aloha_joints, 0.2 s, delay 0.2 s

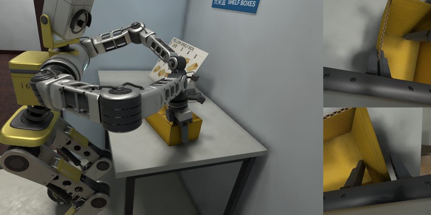R joints 105 49 -103 107 -93 80 -136, 475 -213 814, 22 -3 -98, 23 -97 8, 56. L joints 113 6 -118 77 -52 43 -14, 517 -93 843, 17 -48 -86, -94 -34 0, 2. Torso joints 235. Base. Camera 251 -837 1257, 19 87 -46, 98 -16 11
[1.979, 0.112, -2.063, 1.340, -0.916, 0.753, -0.248, 0.02, 1.828, 0.858, -1.802, 1.864, -1.623, 1.393, -2.377, 0.51, 0.235, 0.000, 0.000, 0.000]

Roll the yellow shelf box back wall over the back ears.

[1.975, 0.108, -2.063, 1.333, -0.915, 0.760, -0.254, 0.00, 1.817, 0.866, -1.805, 1.857, -1.648, 1.372, -2.484, 0.26, 0.235, 0.000, 0.000, 0.000]
